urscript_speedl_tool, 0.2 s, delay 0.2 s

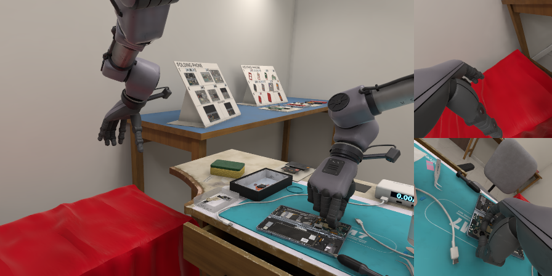R 269 311 551, 0 100 0, -71 0 -70, 2, tips 16 34 107, 22 58 108, 5 45 64, -12 42 58, -28 39 52. L -221 213 806, 0 100 0, 74 0 -67, 96, tips 15 12 123, 26 -105 124, 5 -106 125, -16 -106 122, -40 -102 103. Base. Camera 1077, 0 23 97, 100 -2 0

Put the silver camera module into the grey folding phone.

speedl(in_tool([0.000, 0.000, 0.000, 0.00, 0.00, 0.00]), a=5) # right
rq_move(239) # right
set_thumb([-0.001, -0.026, 0.004]) # right
set_index([0.000, 0.022, 0.003]) # right
set_middle([0.000, 0.000, 0.000]) # right
set_ring([0.000, 0.000, 0.000]) # right
set_little([0.000, 0.000, 0.000]) # right
speedl(in_tool([0.000, 0.000, 0.000, 0.00, 0.00, 0.00]), a=5) # left
rq_move(0) # left
set_thumb([0.000, 0.000, 0.000]) # left
set_index([0.000, 0.000, 0.000]) # left
set_middle([0.000, 0.000, 0.000]) # left
set_ring([0.000, 0.000, 0.000]) # left
set_little([0.000, 0.000, 0.000]) # left
set_base([0.000, 0.000, 0.00])
